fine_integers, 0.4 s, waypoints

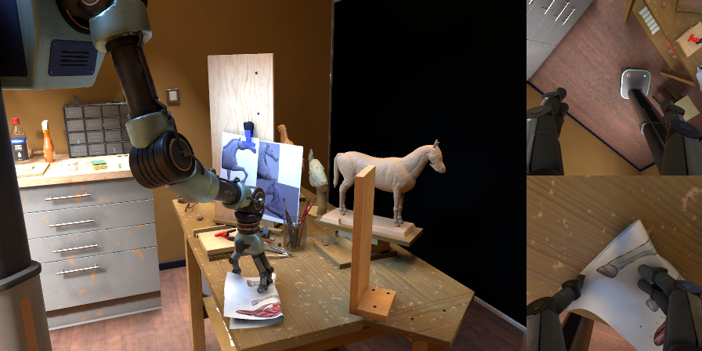R 323 -383 796, 0 -2 -100, -23 -97 2, 71, tips 0 -47 145, 12 41 146, -12 41 146. L 313 328 1377, 0 0 -100, 0 -100 0, 126, tips 0 75 145, 12 -74 147, -12 -74 147. Camera -561 -846 1353, 87 42 -25, 43 -90 -1
32265,-38257,79619,31038,-3665,39,7095,0,-4718,14514,1151,4086,14644,-1152,4089,14634,31303,32809,137702,31408,1,-15,12610,0,7515,14544,1151,-7409,14653,-1151,-7409,14653

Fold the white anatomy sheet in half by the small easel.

32425,-38670,79076,31162,-2409,-1,7955,0,-5041,14503,1152,4881,14615,-1152,4881,14612,31333,32757,137698,31423,-1,-16,12610,0,7515,14544,1152,-7410,14652,-1151,-7410,14652
